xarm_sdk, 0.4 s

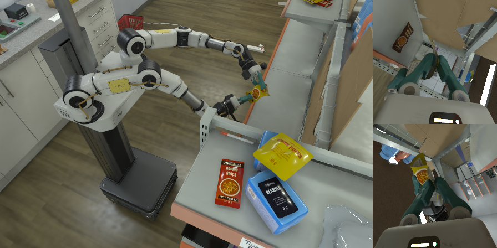R 625 203 162, 65 76 10, -22 32 -92, 1. L 666 241 207, 73 -57 -37, 29 -23 93, 1. Camera 743 -625 961, -30 56 -77, 90 43 -4
right.set_servo_cartesian([625.2, 202.7, 162.2, -83.7, 22.0, -38.2])
right.set_gripper_position(11)
left.set_servo_cartesian([665.8, 240.7, 207.1, 111.9, -0.4, 51.9])
left.set_gripper_position(7)

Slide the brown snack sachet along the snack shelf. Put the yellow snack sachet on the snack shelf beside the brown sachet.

right.set_servo_cartesian([622.3, 177.4, 196.4, -89.9, 22.1, -38.4])
right.set_gripper_position(2)
left.set_servo_cartesian([665.0, 241.2, 205.7, 111.8, -0.1, 51.9])
left.set_gripper_position(185)
